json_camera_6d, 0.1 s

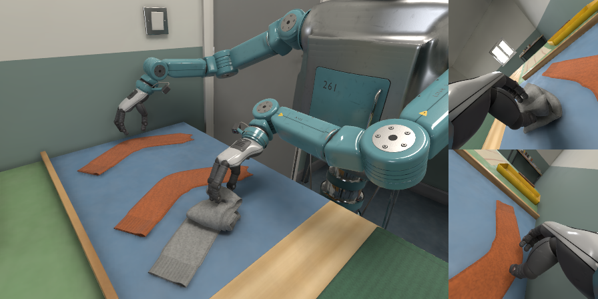R -317 -72 890, -1 88 47, -85 24 -47, 44, tips 15 17 124, 21 76 125, 4 76 125. L -6 101 579, -24 96 17, 55 -1 83, 38, tips 15 -20 124, 21 -72 126, 4 -73 125. Base. Camera 1216, 2 -88 -47
{"right": {"position": [-0.317, -0.072, 0.890], "rotation": [0.530, 0.404, -0.746, -0.848, 0.238, -0.474], "gripper": 0.044, "thumb": [0.015, 0.017, 0.124], "index": [0.021, 0.076, 0.125], "middle": [0.004, 0.076, 0.125]}, "left": {"position": [-0.006, 0.101, 0.579], "rotation": [-0.796, -0.293, 0.529, 0.555, -0.008, 0.832], "gripper": 0.038, "thumb": [0.015, -0.020, 0.124], "index": [0.021, -0.072, 0.126], "middle": [0.004, -0.073, 0.125]}, "base": [0.000, 0.000, 0.000]}

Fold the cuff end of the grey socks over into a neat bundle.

{"right": {"position": [-0.317, -0.072, 0.890], "rotation": [0.530, 0.403, -0.746, -0.848, 0.238, -0.474], "gripper": 0.044, "thumb": [0.015, 0.017, 0.124], "index": [0.021, 0.076, 0.125], "middle": [0.004, 0.076, 0.125]}, "left": {"position": [-0.007, 0.102, 0.579], "rotation": [-0.796, -0.293, 0.529, 0.555, -0.008, 0.832], "gripper": 0.045, "thumb": [0.015, -0.017, 0.124], "index": [0.021, -0.077, 0.125], "middle": [0.004, -0.077, 0.125]}, "base": [0.000, 0.000, 0.000]}
